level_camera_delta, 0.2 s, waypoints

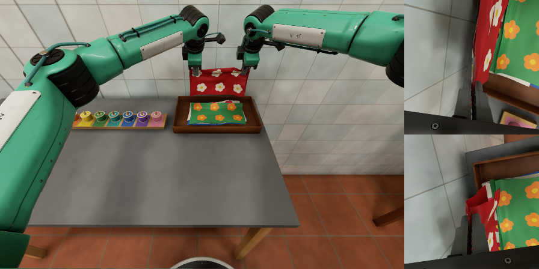R 172 321 674, 1 91 41, 0 41 -91, 3. L -26 323 673, -1 91 41, 0 41 -91, 3. Base. Head 0 46. Camera 516, 0 72 69, 100 0 0

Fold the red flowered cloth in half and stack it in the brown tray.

R500499499500500500497 L498500500500500500497 B500500500
